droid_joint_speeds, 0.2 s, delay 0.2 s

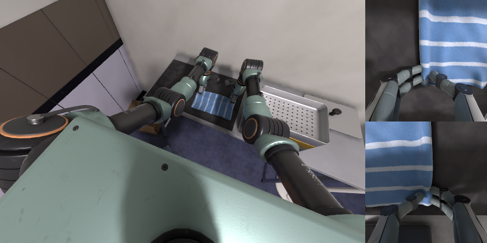R joints 54 -15 37 -9 -91 12, 651 -87 820, 1 0 -100, 100 0 1, 12, tips 0 -13 144, 12 15 147, -12 16 146. L joints 51 -13 42 -8 -94 10, 648 109 820, 1 0 -100, -100 -1 -1, 13, tips 0 15 144, 12 -16 146, -12 -14 147. Torso joints 685. Base. Camera 111 24 1427, 42 17 -89, 37 -93 0

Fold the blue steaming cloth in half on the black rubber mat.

[-0.03, -0.01, 0.03, -0.01, -0.01, 0.00, 1.00, 0.000, 0.015, 0.001, 0.000, -0.016, 0.001, 0.000, -0.013, 0.001, -0.02, 0.00, 0.05, -0.01, -0.03, 0.00, 1.00, 0.000, -0.013, 0.000, 0.000, 0.012, 0.001, 0.000, 0.013, 0.000, 0.000, 0.000, 0.000, 0.00]
